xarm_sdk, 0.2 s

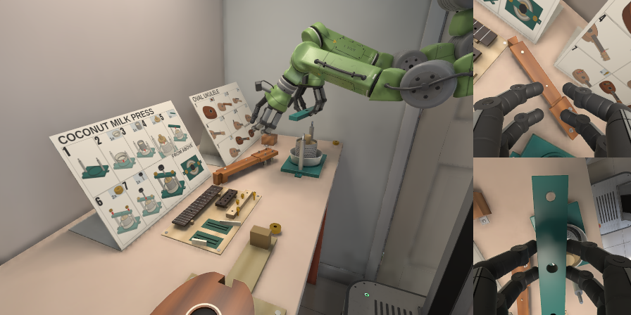R 480 -131 198, 0 -1 -100, -95 30 -1, 28, tips 18 -22 146, 18 22 146, -18 22 146, -18 -22 146. L 605 68 181, 54 -1 -84, 47 -83 31, 22, tips 19 19 146, 18 -18 145, -18 -18 145, -18 18 145. Base. Camera 319 880 440, 38 -84 -40, -91 -41 -1
right.set_servo_cartesian([480.2, -130.8, 198.0, -179.6, -0.4, -107.7])
right.set_gripper_position(188)
right.move_thumb(18.4, -21.9, 145.9)
right.move_index(18.4, 22.0, 145.8)
right.move_middle(-18.4, 21.8, 145.9)
right.move_ring(-18.4, -22.1, 145.7)
left.set_servo_cartesian([605.1, 67.5, 181.0, 159.8, -26.5, 38.9])
left.set_gripper_position(145)
left.move_thumb(18.5, 19.3, 145.6)
left.move_index(18.4, -18.2, 145.2)
left.move_middle(-18.4, -17.7, 145.4)
left.move_ring(-18.4, 18.4, 145.1)
base.move(0.0, 0.0, 0.0)

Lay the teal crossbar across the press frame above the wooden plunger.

right.set_servo_cartesian([468.6, -96.8, 186.3, -180.0, 0.0, -94.7])
right.set_gripper_position(89)
right.move_thumb(18.4, -10.0, 141.3)
right.move_index(18.4, 3.2, 138.7)
right.move_middle(-18.4, 3.1, 139.2)
right.move_ring(-18.4, -3.4, 139.0)
left.set_servo_cartesian([620.7, 116.9, 172.6, 160.0, -20.3, 45.8])
left.set_gripper_position(177)
left.move_thumb(18.5, 21.5, 147.4)
left.move_index(18.4, -21.1, 146.9)
left.move_middle(-18.4, -21.5, 147.1)
left.move_ring(-18.4, 21.4, 146.8)
base.move(0.0, -0.1, 0.0)
